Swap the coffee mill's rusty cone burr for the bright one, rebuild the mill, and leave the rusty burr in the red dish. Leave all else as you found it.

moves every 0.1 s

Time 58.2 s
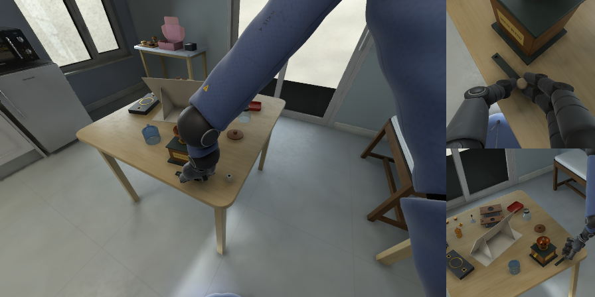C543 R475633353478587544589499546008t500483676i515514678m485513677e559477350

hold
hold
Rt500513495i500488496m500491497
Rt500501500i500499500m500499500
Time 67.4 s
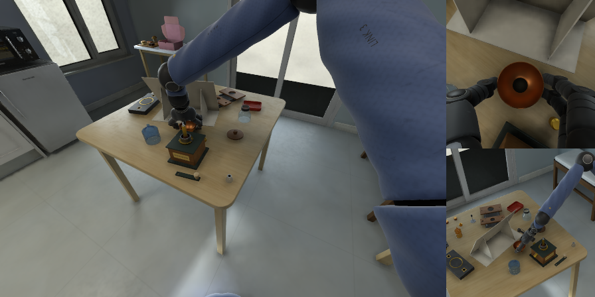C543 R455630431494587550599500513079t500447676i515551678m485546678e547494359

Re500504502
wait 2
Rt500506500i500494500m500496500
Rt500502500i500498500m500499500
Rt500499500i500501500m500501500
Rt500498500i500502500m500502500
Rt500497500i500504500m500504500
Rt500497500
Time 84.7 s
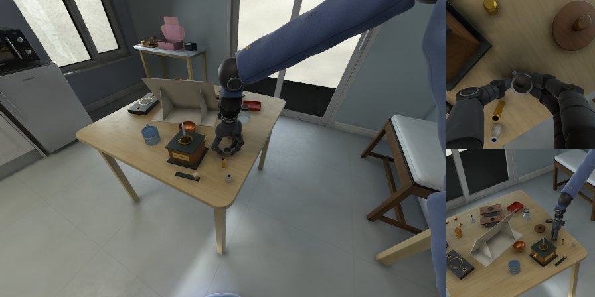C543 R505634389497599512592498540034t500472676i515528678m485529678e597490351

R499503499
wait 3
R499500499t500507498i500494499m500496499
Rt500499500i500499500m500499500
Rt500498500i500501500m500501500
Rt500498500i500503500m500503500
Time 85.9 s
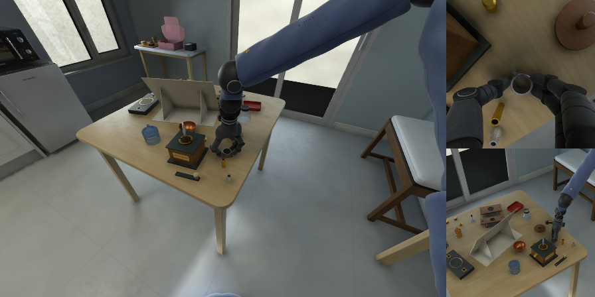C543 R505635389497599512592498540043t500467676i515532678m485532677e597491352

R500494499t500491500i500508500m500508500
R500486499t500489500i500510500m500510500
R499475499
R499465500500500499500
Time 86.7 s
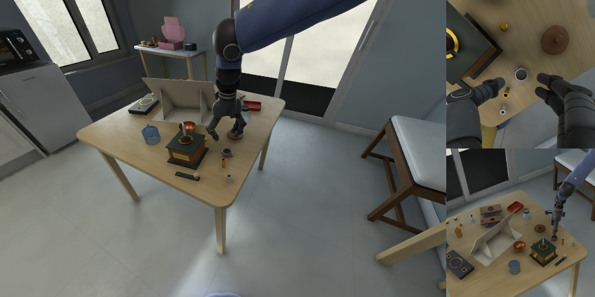C543 R503608389499599512590496542057t500460676i515539678m485539677e597476343

R472459499499498496500m500489500e470478492
R463466498499497496500t500502500i500499500m500499500e460482497
R457471498499497496500t500506499i500495499m500495500e455485499
R456474499499497496500t500501500i500499500m500500501e452487499
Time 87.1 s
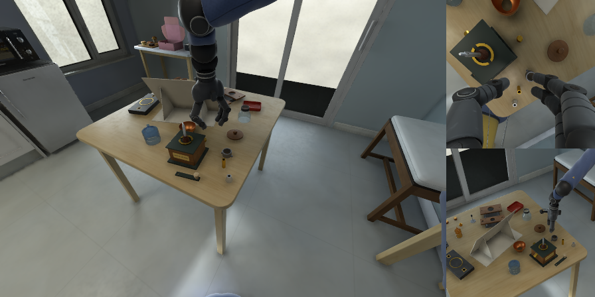C543 R490595389503599510589492546044t500467676i515533678m485533677e582467340

R456475498499497496500t500506499i500495499m500495500e451489497
R456474498499497496500t500500501i500499501m500498501e451489495
R457478498499497497500t500504500i500498500m500497500e452492495
R459483498499497497500t500499501i500500501m500499500
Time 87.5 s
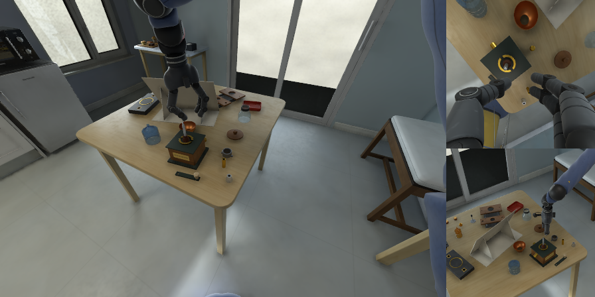C543 R469584388509599508586488550035t500471676i515529678m485529678e560461337

R467492499499498497500
R478505499499498498500m500501500
R489513499500498499500m500501500
R495514499500499499500
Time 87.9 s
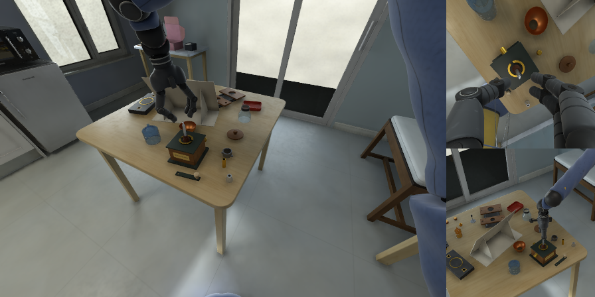C543 R461586388512599507584486553037t500470677i515529678m485529678e548462337

R498509499
R499504499
hold
hold
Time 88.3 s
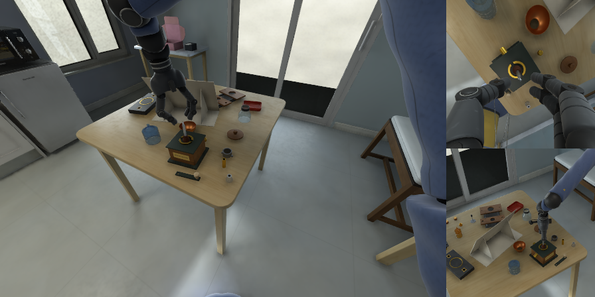C543 R461588388512599507584486553037t500470677i515529678m485529678e547464339

hold
R499508499
R499518498
R499527498
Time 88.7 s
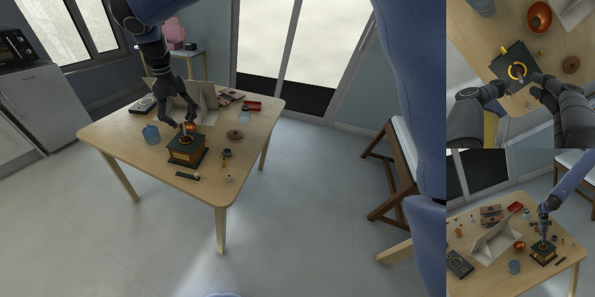C543 R461592388512599507584486553037t500470677i515529678m485529678e547466341

R499532499t500503500i500496500m500496500
R499532499t500503499i500497499m500498499
R499527499t500503500i500497500m500497500
R499521498t500504499i500497499m500497499
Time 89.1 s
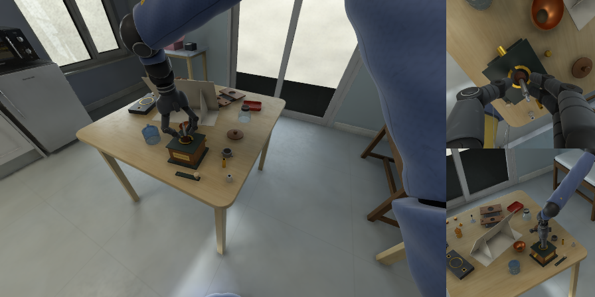C543 R461607388512599507584486553031t500473676i515526678m485527678e545473346

R499515498t500508498i500494499m500494499
R499508499t500502500i500499500m500499500
Rt500498501i500501501m500501501
Ri500503501
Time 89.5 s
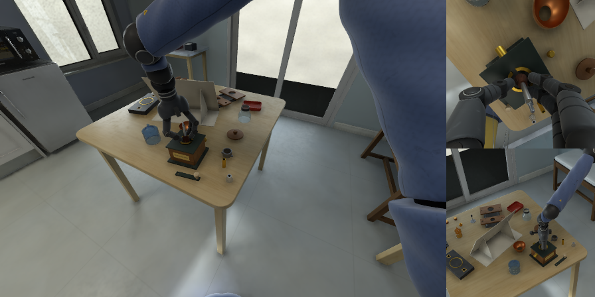C543 R461610388512599507584486553026t500476676i515524678m485525678e545476348

Rt500502501i500497501m500497501
Ri500495500m500495500
Rt500505500
Rt500505500i500494500m500494500
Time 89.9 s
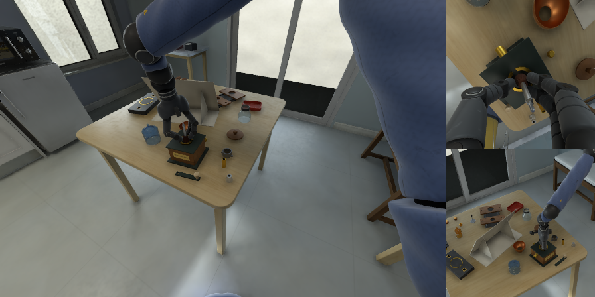C543 R461610388512599507584486553019t500479677i515520678m485521678e545476348

Rt500505500i500495500m500495500
R500499499t500505500i500495500m500495500
Rt500505500i500494500m500495500
Rt500501500i500494500m500495500
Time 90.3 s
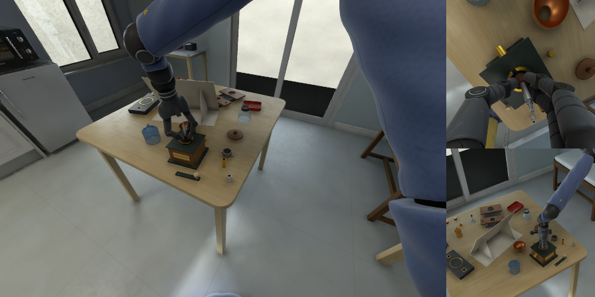C543 R461610388512599507584486553009t500483677i515515679m485515678e545476348

R499499499i500499500m500495500
Rt500499500i500500499m500494500
Rm500494500
Rt500503499i500496499m500498499
Rt500509497i500492498m500495497
Rt500513494i500488496m500491495
R499498499t500510496i500491497m500492496
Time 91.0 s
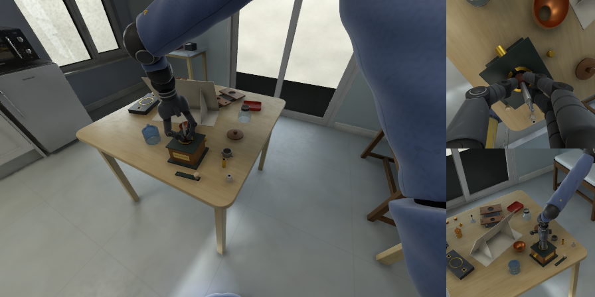C543 R461610388512599507584486553006t500484677i515514679m485512679e545476348

R499492499e498495497
R499485499
R499476499t500511496i500490496m500493497
R499470499t500512495i500489496m500492497
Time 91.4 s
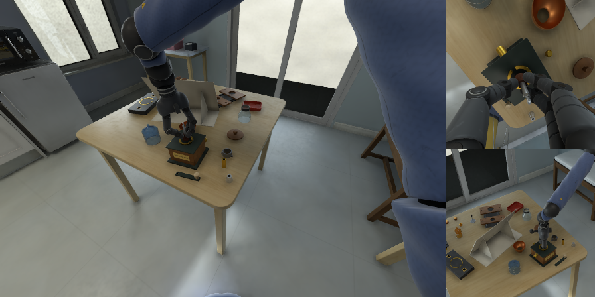C543 R461607387512599507584486553005t500485676i515513679m485510678e545473345

R499464499t500513494i500489495m500491496
R499463499t500513494i500488495
R499465498m500491496
R500470499t500506498m500496499
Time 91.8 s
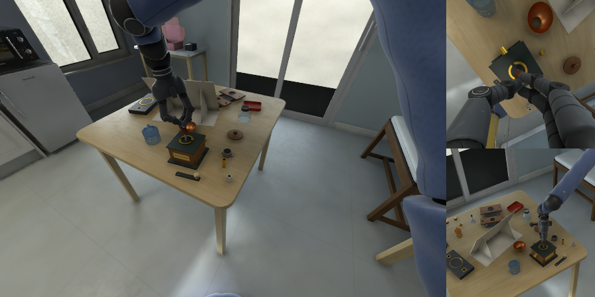C543 R461591387512599508584486553000t500492673i515505675m485505675e547465340

R499480500t500506498m500495499
R499486500t500496504i500503503m500503503
R499492499t500498503i500502503m500502502
Rt500500502
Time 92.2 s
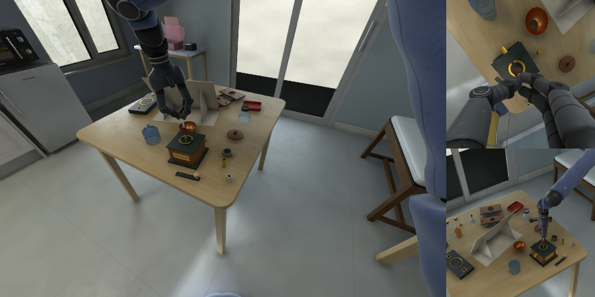C543 R461585388512599507584486553000t500490676i515507677m485506677e547462337

Rt500503499i500498499m500497499
Rt500508496i500493497m500493497
Rt500512494i500490495m500490496
Rt500508496i500493497m500493497
Rt500505498i500497499m500496499
Rt500497500i500505500m500504500
Rt500485501i500517501m500517501
